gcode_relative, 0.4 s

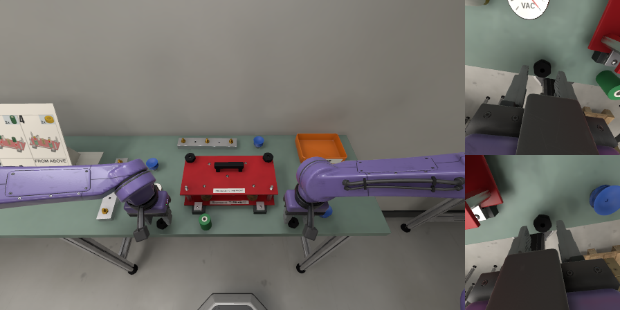R 364 -180 48, 0 0 -100, 0 -100 0, 44. L 362 209 48, 0 0 -100, 1 -100 0, 45. Base. Head 0 52. Camera 127 0 637, 62 0 -78, 0 -100 0

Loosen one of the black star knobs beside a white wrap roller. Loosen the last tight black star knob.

T1 G91 G1 X3.9 Y1.7 Z77.9 A0.2 B0.0 C-5.9 S44.3
T2 G91 G1 X4.8 Y-2.4 Z78.5 A0.2 B0.0 C-0.3 S44.9
